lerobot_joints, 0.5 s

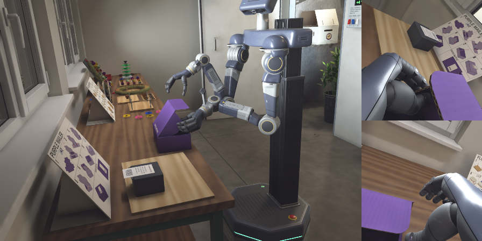R joints -26 28 13 125 -14 -98 20, 488 -123 987, 30 20 -93, 94 -24 25, 71, tips 15 4 125, 21 89 125, 4 90 125, -12 90 122, -28 92 108. L joints -23 6 -17 97 -67 -77 157, 529 115 878, 95 -11 -28, -8 -99 10, 0, tips 15 -38 124, 21 -52 124, 3 -53 126, -13 -52 121, -28 -50 109. Torso joints 529. Base. Camera 797 1503 1346, -19 -93 -30, -97 22 -7
{"right_j1.pos": -25.7, "right_j2.pos": 28.2, "right_j3.pos": 13.2, "right_j4.pos": 124.8, "right_j5.pos": -14.2, "right_j6.pos": -98.4, "right_j7.pos": 19.6, "right_grip.pos": 74, "right_thumb_x.pos": 14.7, "right_thumb_y.pos": 3.8, "right_thumb_z.pos": 124.7, "right_index_x.pos": 20.8, "right_index_y.pos": 89.0, "right_index_z.pos": 125.0, "right_middle_x.pos": 4.3, "right_middle_y.pos": 89.8, "right_middle_z.pos": 124.8, "right_ring_x.pos": -12.4, "right_ring_y.pos": 90.1, "right_ring_z.pos": 121.7, "right_little_x.pos": -27.8, "right_little_y.pos": 91.5, "right_little_z.pos": 108.4, "left_j1.pos": -22.8, "left_j2.pos": 6.4, "left_j3.pos": -16.9, "left_j4.pos": 96.7, "left_j5.pos": -67.4, "left_j6.pos": -77.0, "left_j7.pos": 157.1, "left_grip.pos": 0, "left_thumb_x.pos": 14.8, "left_thumb_y.pos": -38.3, "left_thumb_z.pos": 123.9, "left_index_x.pos": 20.6, "left_index_y.pos": -52.1, "left_index_z.pos": 124.4, "left_middle_x.pos": 3.2, "left_middle_y.pos": -52.7, "left_middle_z.pos": 125.7, "left_ring_x.pos": -13.2, "left_ring_y.pos": -52.1, "left_ring_z.pos": 121.3, "left_little_x.pos": -27.6, "left_little_y.pos": -49.9, "left_little_z.pos": 109.3, "t1.pos": 528.8, "forward.pos": 0.0, "left.pos": 0.0, "turn_left.pos": 0.0}

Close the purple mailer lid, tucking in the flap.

{"right_j1.pos": -28.2, "right_j2.pos": 44.7, "right_j3.pos": 6.9, "right_j4.pos": 104.2, "right_j5.pos": -16.5, "right_j6.pos": -104.0, "right_j7.pos": 8.8, "right_grip.pos": 74, "right_thumb_x.pos": 14.7, "right_thumb_y.pos": 3.9, "right_thumb_z.pos": 124.8, "right_index_x.pos": 20.8, "right_index_y.pos": 88.9, "right_index_z.pos": 125.0, "right_middle_x.pos": 4.4, "right_middle_y.pos": 89.1, "right_middle_z.pos": 124.9, "right_ring_x.pos": -12.2, "right_ring_y.pos": 90.3, "right_ring_z.pos": 121.5, "right_little_x.pos": -27.3, "right_little_y.pos": 91.1, "right_little_z.pos": 108.4, "left_j1.pos": -22.8, "left_j2.pos": 6.4, "left_j3.pos": -16.9, "left_j4.pos": 96.8, "left_j5.pos": -67.2, "left_j6.pos": -77.0, "left_j7.pos": 157.1, "left_grip.pos": 0, "left_thumb_x.pos": 16.7, "left_thumb_y.pos": -50.6, "left_thumb_z.pos": 119.8, "left_index_x.pos": 20.3, "left_index_y.pos": -49.2, "left_index_z.pos": 123.3, "left_middle_x.pos": 4.7, "left_middle_y.pos": -44.4, "left_middle_z.pos": 121.3, "left_ring_x.pos": -12.4, "left_ring_y.pos": -50.5, "left_ring_z.pos": 120.5, "left_little_x.pos": -27.6, "left_little_y.pos": -49.8, "left_little_z.pos": 109.3, "t1.pos": 528.5, "forward.pos": 0.0, "left.pos": 0.0, "turn_left.pos": 0.0}
